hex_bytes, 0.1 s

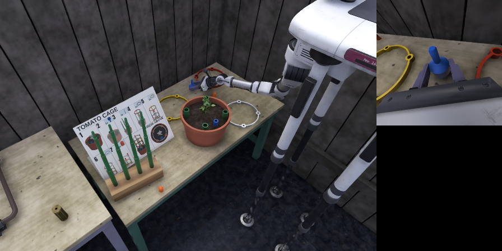R 28 1112 1358, -82 49 30, 35 0 94, 46. Base. Camera 1153, 0 74 67, 100 0 0

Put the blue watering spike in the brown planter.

7D77BB7AA83B6A4796AD2800800800
